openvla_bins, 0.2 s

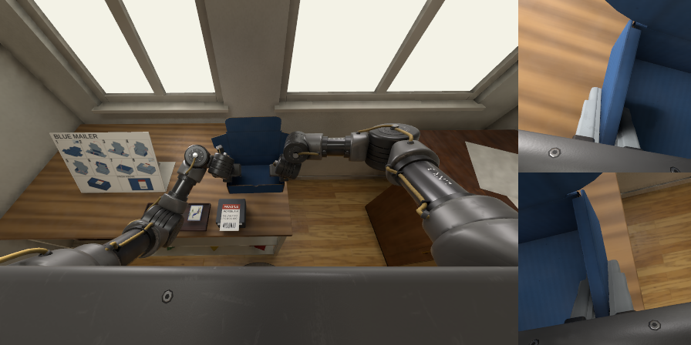R 97 0 784, 0 9 100, 100 -3 0, 9. L -128 6 788, 0 13 99, 100 -5 1, 10. Base. Head 0 56. Camera 1579, 0 -56 -83

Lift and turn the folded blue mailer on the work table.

134 124 145 131 128 130 16 133 123 145 132 130 135 19 128 128 128 128 128
